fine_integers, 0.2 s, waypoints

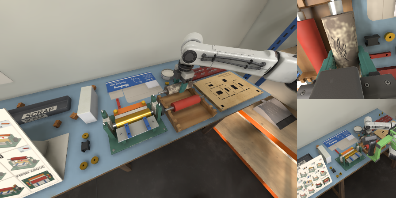R 813 -169 87, 0 0 -100, 100 -4 0, 49. Base. Head -25 50. Camera 512 162 473, 58 -27 -76, -43 -91 0
81327,-16884,8699,-22649,-21756,14,4924,0,0,0,-4391,8701

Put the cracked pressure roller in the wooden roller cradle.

81386,-16799,6158,-22662,-21772,-12,3927,12,-9,-3,-4388,8700
